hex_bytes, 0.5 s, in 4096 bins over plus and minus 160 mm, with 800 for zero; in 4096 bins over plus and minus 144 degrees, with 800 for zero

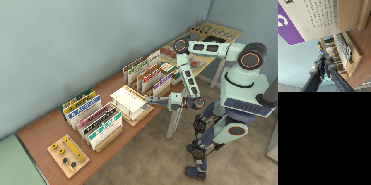R 68 671 638, -100 0 8, 0 100 1, 3. Base. Camera 744, 2 69 72, 100 -2 0

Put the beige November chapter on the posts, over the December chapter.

7E698180A7BF7FE7AFFFF800800800
